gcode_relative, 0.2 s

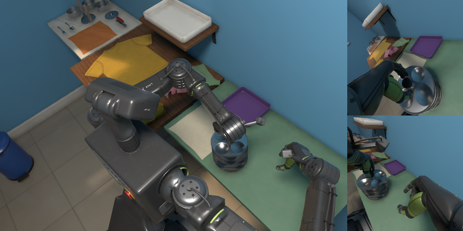R 383 -291 226, -22 45 -86, 90 43 0, 23, tips 15 20 124, 15 74 126, 6 43 74, -10 40 66, -21 39 59. L 370 -70 184, 1 1 -100, -52 -85 -1, 41, tips 15 -19 124, 23 -75 126, 6 -75 125, -10 -40 66, -21 -39 60. Base. Camera -121 -529 1182, 33 55 -77, 72 -67 -18

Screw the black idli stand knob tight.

T1 G91 G1 X0.0 Y0.0 Z0.0 A0.0 B0.0 C0.0 S23.1
T2 G91 G1 X0.2 Y0.1 Z0.6 A0.0 B0.0 C0.0 S35.8
T2 M100 (thumb) 0.0 -3.9 0.0
T2 M100 (index) 0.0 5.8 0.0
T2 M100 (middle) 0.2 5.6 0.0
